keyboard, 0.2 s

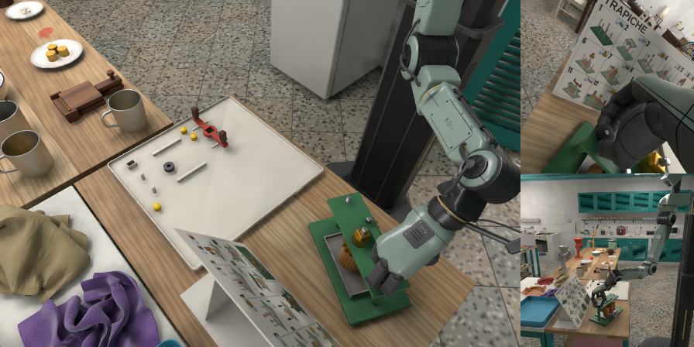R 257 676 267, 0 100 0, -89 0 -46, 20, tips 15 36 147, 31 73 148, 8 76 149, -13 50 69. Base. Camera 823, 0 79 61, 100 0 0

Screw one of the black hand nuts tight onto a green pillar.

> e12 x15
